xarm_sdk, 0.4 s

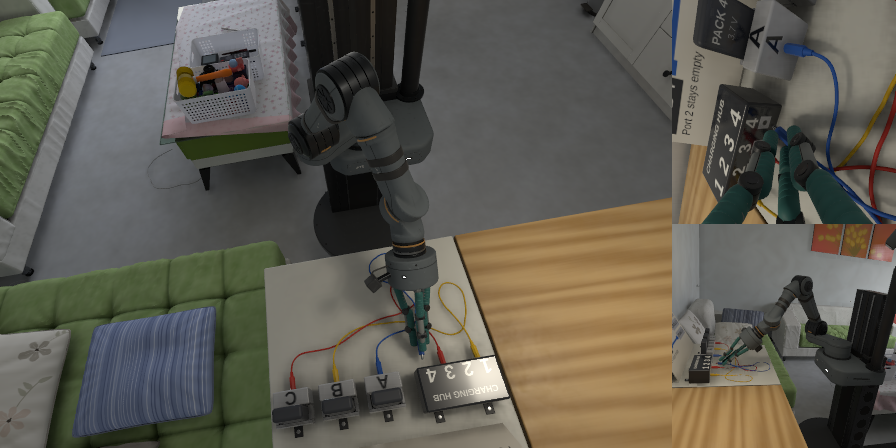R 650 15 800, 72 -1 -69, -35 -87 -36, 13. Base. Camera 790 -115 1582, -50 0 -86, 15 99 -9
arm.set_servo_cartesian([649.8, 15.4, 800.0, -152.8, -38.7, -39.9])
arm.set_gripper_position(89)
base.move(0.0, 0.0, 0.0)

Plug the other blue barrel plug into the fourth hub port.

arm.set_servo_cartesian([651.1, 16.0, 799.3, -152.3, -38.7, -39.0])
arm.set_gripper_position(0)
base.move(-0.1, 0.0, 0.0)
